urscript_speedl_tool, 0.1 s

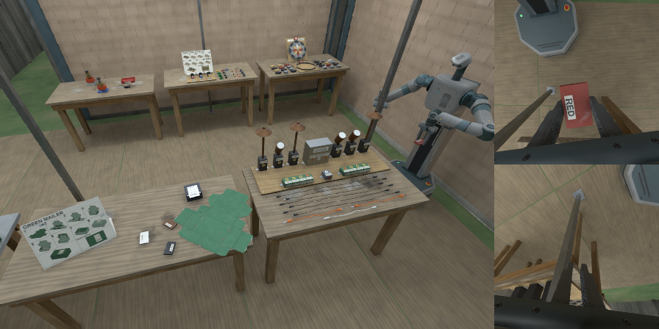R 1238 1278 2147, -20 82 -54, 94 0 -35, 16. L 1449 1264 1759, 0 100 0, 41 0 -91, 54. Base. Camera 1474, -1 65 76, 100 1 0

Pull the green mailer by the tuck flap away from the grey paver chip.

speedl(in_tool([-0.004, 0.002, 0.002, 0.00, 0.00, 0.00]), a=5) # right
rq_move(223) # right
speedl(in_tool([-0.001, 0.004, 0.001, 0.00, 0.00, 0.00]), a=5) # left
rq_move(167) # left
set_base([0.043, 0.282, -0.23])
